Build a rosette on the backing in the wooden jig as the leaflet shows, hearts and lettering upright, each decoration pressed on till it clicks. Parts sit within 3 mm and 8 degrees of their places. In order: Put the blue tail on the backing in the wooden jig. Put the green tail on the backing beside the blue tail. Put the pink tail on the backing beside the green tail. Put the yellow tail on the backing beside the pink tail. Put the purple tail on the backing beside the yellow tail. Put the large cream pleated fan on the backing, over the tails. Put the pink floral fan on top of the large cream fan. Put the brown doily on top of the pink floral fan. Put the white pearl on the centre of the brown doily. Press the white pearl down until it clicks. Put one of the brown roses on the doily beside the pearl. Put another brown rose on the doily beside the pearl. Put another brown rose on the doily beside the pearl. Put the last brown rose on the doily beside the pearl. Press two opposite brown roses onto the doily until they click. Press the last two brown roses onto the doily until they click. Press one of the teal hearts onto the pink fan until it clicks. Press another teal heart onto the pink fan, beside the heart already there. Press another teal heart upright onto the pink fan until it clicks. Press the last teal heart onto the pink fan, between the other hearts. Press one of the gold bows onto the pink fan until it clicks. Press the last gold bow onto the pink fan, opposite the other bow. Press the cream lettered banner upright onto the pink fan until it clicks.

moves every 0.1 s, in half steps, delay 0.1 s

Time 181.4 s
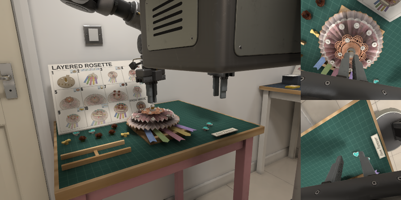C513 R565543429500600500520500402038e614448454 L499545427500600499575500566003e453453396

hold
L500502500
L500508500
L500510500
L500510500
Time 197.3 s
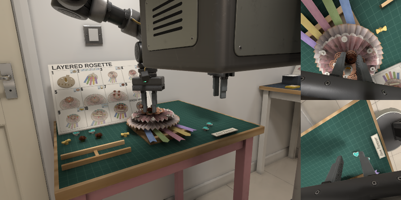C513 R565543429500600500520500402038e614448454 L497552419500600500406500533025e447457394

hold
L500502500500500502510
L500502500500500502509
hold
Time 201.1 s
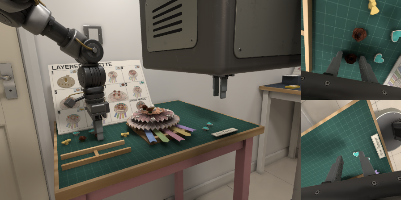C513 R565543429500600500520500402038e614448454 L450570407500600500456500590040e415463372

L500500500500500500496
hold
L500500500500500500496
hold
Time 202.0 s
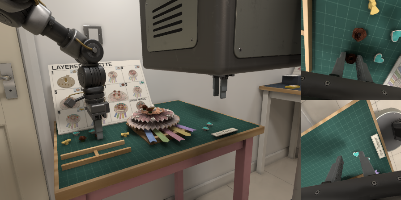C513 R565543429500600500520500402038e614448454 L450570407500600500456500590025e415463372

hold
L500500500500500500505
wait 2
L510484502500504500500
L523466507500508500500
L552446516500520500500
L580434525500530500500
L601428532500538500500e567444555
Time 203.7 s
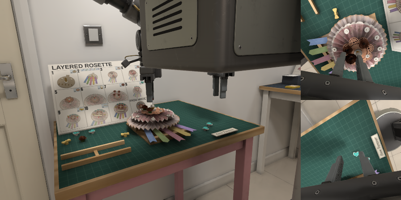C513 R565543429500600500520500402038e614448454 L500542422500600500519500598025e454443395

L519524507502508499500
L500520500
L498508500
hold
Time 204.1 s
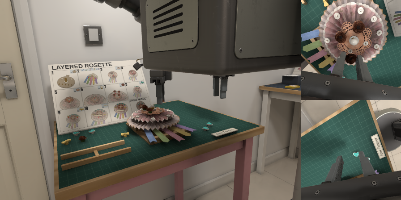C513 R565543429500600500520500402038e614448454 L507545424500600500528500596025e461446397

hold
hold
L499512498
L499524496498500501500
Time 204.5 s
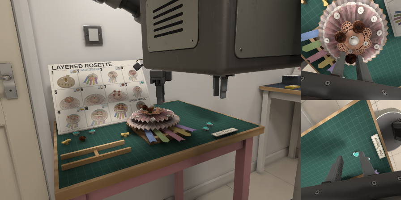C513 R566543429500600500520500402038e614448454 L508545424500600500528500596025e461446397

L499526498
L500520500500500500500
L500516500
L500512500
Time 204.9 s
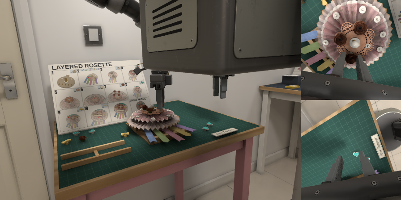C513 R565543429500600500520500402038e614448454 L507550424500600499528501596025e462449398

L498508500
hold
L500502500
hold
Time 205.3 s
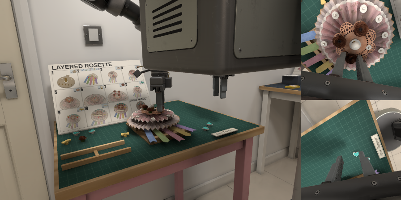C513 R565543429500600500520500402038e614448454 L507552424500600500528500596025e462451398

hold
L500502498500500500510
L500502498500500500508
hold
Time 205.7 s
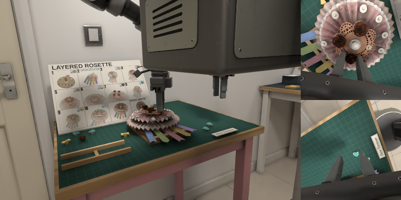C513 R565543429500600500520500402038e614448454 L507552424500600500528500596027e462451398

hold
L500496500
L500480500
L494460499500502500500
L469446491500510500500
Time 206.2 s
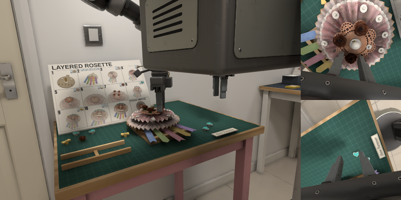C513 R565543429500600500520500402038e614448454 L508551424500600500528500596033e462450398

L439444481500520500507
L406474470500532500500
L385512463500538500500e408490462
L376536459498542500500e403502457
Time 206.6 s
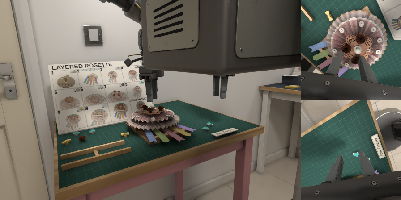C513 R566543429500600500520500402038e614448454 L497541421500600500540500591040e451442393

L376538459498542500500
L376538459500542500500
L378536459500540500500
L376536459500542500500e409528433
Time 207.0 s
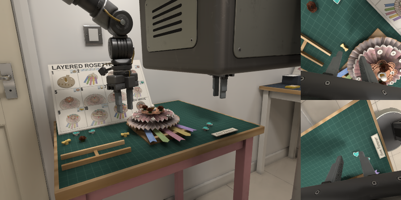C513 R565543429500600500520500402038e614448454 L471549412500600499565500576040e431443384

L380536461500542500500e407542425
L391534464500536500500e420548428
L406530470500530500500e434546433
L436520477500522500500e456532451
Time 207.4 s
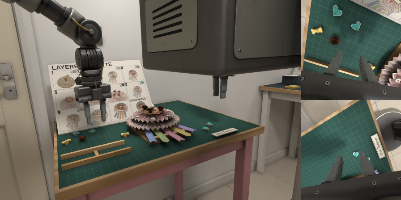C513 R565543429500600500520500402038e614448454 L447556405500600499584500555040e413451369

L456512486501516502500
L481506493
hold
hold
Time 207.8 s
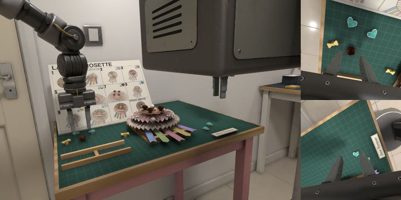C513 R565543429500600500520500402038e614448454 L437559401500600500590500544040e406455362

hold
L500516500
L500534500
L500546500
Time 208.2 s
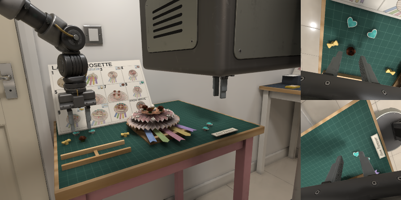C513 R565543429500600500520500402038e614448454 L437560401500600500590500544040e406455362

L498544500
L500532500
L500516500500500500500
hold
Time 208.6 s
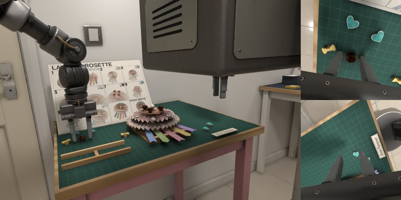C513 R565543429500600500520500402038e614448454 L437569401500600500590500544040e407462363

hold
L500500500500500500496
hold
hold
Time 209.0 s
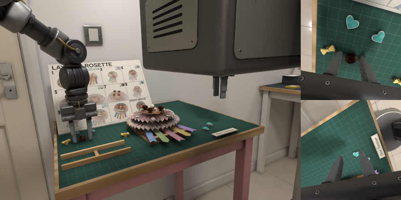C513 R565543429500600500520500402038e614448454 L437569401500600499590500544040e407462364

L500498500500500500496
hold
L500498500500500500496
hold
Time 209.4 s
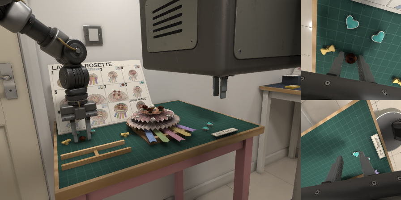C513 R565543429500600500520500402038e614448454 L437569401500600499590500544029e407462364

L500500500500500500496
hold
L500500500500500500496
hold
L500500500500500500496
L500500500500500500505
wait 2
L507486504500504500500
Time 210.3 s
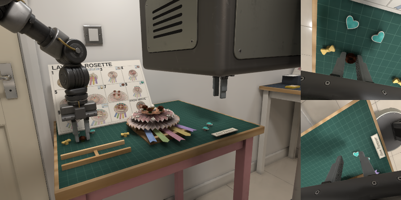C513 R565543429500600500520500402038e614448454 L437569401500600499590500544024e408462364

L522468509500508500500
L552452524500518500500
L579444539500526500500
L597438550500534500500
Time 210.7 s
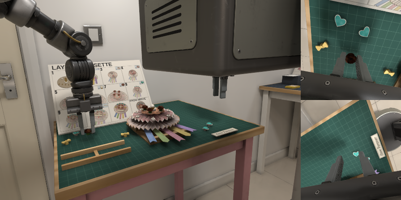C513 R565543429500600500520500402038e614448454 L444562405500600500593500536024e410459366

L604436555500536500500
L606440556500538500500e581454566
L606444556500538500500e590452564
L610452555500540498500
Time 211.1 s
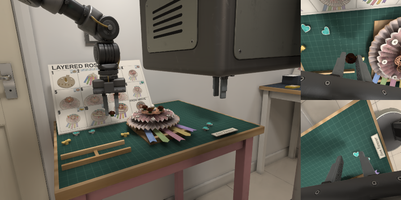C513 R565543429500600500520500402038e614448454 L465550416500600500599500511024e424450379

L614460556500540498500
L616468558500540500500
L613474560500540500500
L601488552500536500500
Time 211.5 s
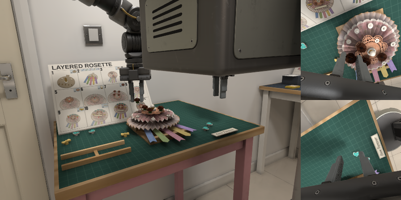C513 R565543429500600500520500402038e614448454 L488542427500600499599500483024e444444391

L583502542500528498500
L548518524500516498500
L519526508
L502520500502502500500
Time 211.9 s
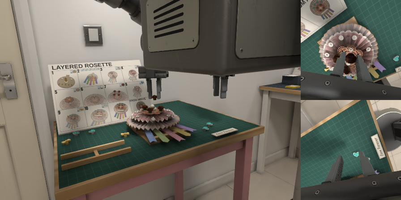C513 R566543429500600500520500402038e614448454 L502543434500600499594499467024e461445397

hold
hold
hold
L500512502
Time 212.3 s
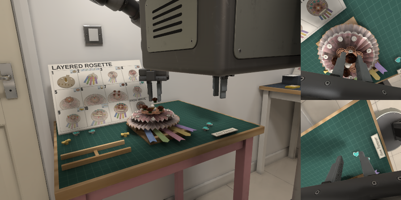C513 R565543429500600500520500402038e614448454 L502545434500600500594500466024e462447398

L498524501
L498526500
L500520500
L500516500
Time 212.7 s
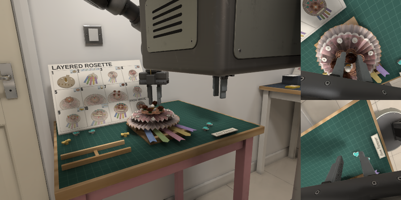C513 R565543429500600500520500402038e614448454 L502549434500600500594500466024e462450398

L500512498
L500508498
L500506500
hold
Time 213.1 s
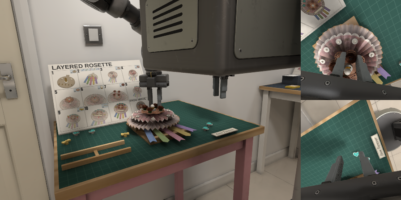C513 R565543429500600500520500402038e614448454 L502551434500600500594500466025e463452398

hold
L500502500500500500510
hold
hold
hold
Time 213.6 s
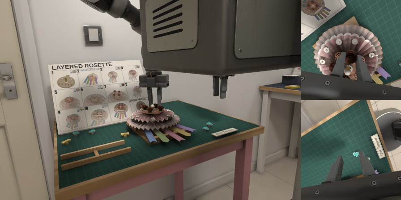C513 R565543429500600500520500402038e614448454 L502552434500600500594500466031e463452398

L500498500
L500486498
L499472496
L494462482
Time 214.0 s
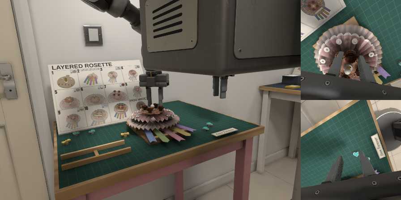C513 R565543429500600500520500402038e614448454 L502550434500600500594500466035e463451398

L487464468500498500521
L486484462
L487506466
L493518478
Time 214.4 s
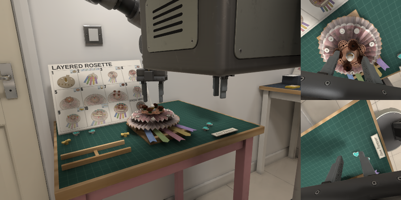C513 R565543429500600500520500402038e614448454 L500545428500600500594500467056e457446396

L497522493
L502522499
L502522500
L500524498
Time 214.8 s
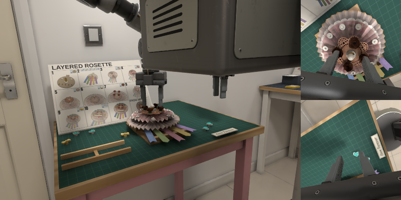C513 R565543429500600500520500402038e614448454 L500548427500600500594500467056e456449396

L500526500
L500526500
hold
L500526500
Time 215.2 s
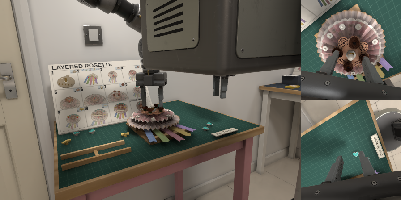C513 R565543428500600501520501402038e614448454 L500549427500600500594500467056e456449396

hold
hold
L500510500
L500498500498498500500
L500486500498490500500
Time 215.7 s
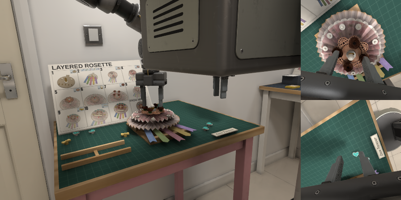C513 R565543429500600500520500402038e614448454 L500548427500600500594500467056e456449396

L500478500500478500500
L500480498500450500500
L500490498500424500500
L500498500500406500500
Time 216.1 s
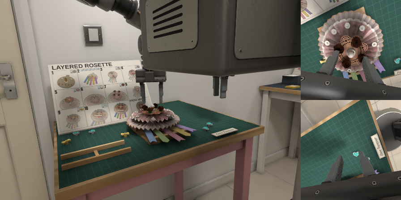C513 R565543429500600500520500402038e614448453 L500545427500600500600500491056e455448396

L498502501500400500500e492520500
L498502500500396500500e496506499
L500500498500398500500e500500500
L500500498500404502500
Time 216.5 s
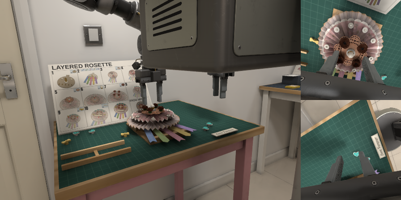C513 R565543429500600500520500402038e614448454 L499545427500600500582500558056e453451396

L500500500500414500500e504496501
L500506500500432500500
L500508500500454500500
L500514500500476500500
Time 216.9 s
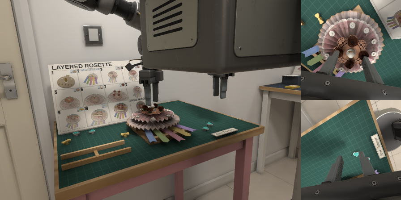C513 R565543429500600500520500402038e614448454 L500546427500600500539500592056e453451396

L500518500500492500500
L500522498e506506501
L500522498e508510502
L500524498
